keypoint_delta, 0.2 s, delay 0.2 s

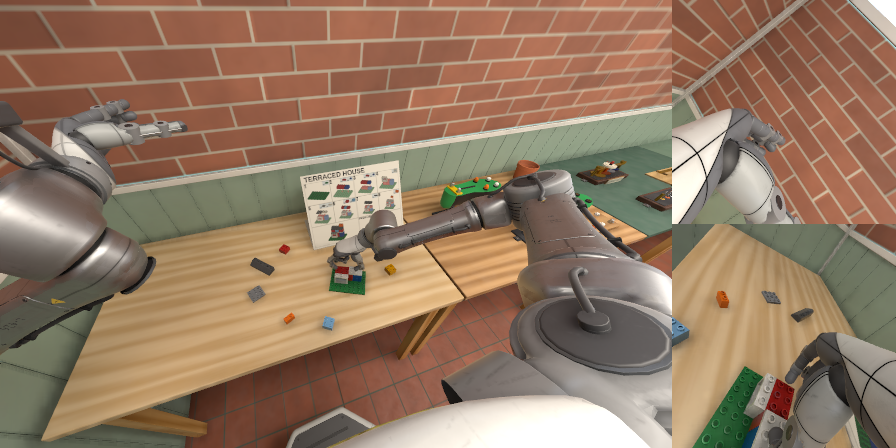R 34 665 463, 1 100 -5, -99 2 17, 37, tips 13 13 123, 16 86 127, 7 47 80, -11 44 71. L -300 124 377, 41 -2 91, 91 1 -41, 104, tips 9 10 133, 25 -112 135, 6 -113 135, -11 -113 131. Camera 724, 0 69 72, 100 0 0

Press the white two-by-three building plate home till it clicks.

R504512500491502501500500499t500504505i500499500m500500500r500500499 L500500503499501499499501499
